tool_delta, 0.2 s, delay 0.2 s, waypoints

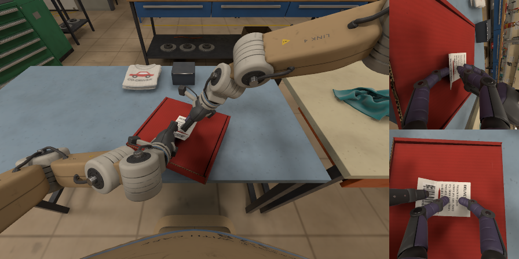R -32 406 346, -46 86 20, 40 0 92, 18, tips 0 -18 146, 0 16 146. L -67 394 287, 11 58 80, 24 -80 55, 14, tips 0 15 146, 0 -16 146. Base. Head 0 52. Camera 486, 0 79 61, 100 0 0

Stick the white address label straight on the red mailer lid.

R495500507499499500517t500493503i500509503 L500502500500500500503t500500500i500497500 B500500500
